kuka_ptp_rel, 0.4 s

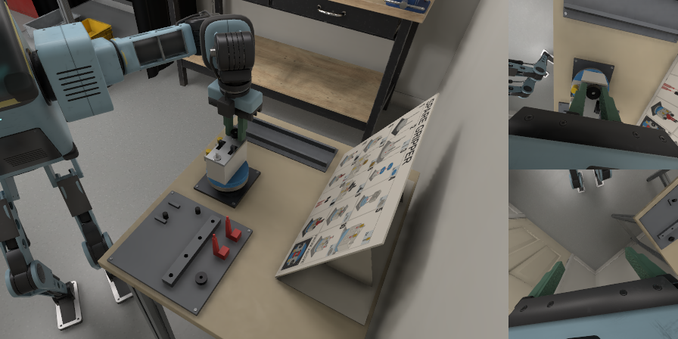R joints 159 18 -86 86 -54 107 -105, 429 -55 1186, 0 0 -100, 0 100 0, 110. L joints -48 80 100 116 -83 110 137, 328 531 987, 0 0 -100, 86 50 0, 24. Torso joints 356. Base. Camera 904 254 1554, -59 34 -74, 47 88 3

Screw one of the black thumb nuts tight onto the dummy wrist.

R: PTP_REL {A1 -0.05, A2 0.03, A3 -0.01, A4 0.06, A5 -0.02, A6 -0.04, A7 0.01}
L: PTP_REL {A1 4.14, A2 0.00, A3 -3.64, A4 0.01, A5 -0.32, A6 0.60, A7 -50.81}
L: GRIP(13.5)
